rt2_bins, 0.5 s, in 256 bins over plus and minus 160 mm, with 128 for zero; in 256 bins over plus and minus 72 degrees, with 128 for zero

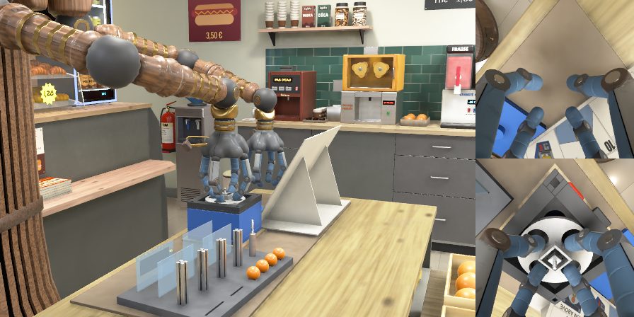R 646 -50 131, 0 0 -100, 28 96 0, 46, tips 0 -32 178, 32 0 178, 0 33 178, -32 0 178. L 721 331 87, 0 0 -100, 27 96 -1, 54, tips 0 36 179, 37 0 179, 0 -37 179, -36 0 179. Base. Camera 890 -1460 493, -14 97 -18, 99 14 -1

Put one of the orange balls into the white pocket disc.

0 129 127 145 128 128 128 191 128 128 128 128 128 129 128 128 128 127 128 129 128 128 128 128 128 128 185 128 128 128 128 128 128 128 128 128 128 128 128 128 128 128
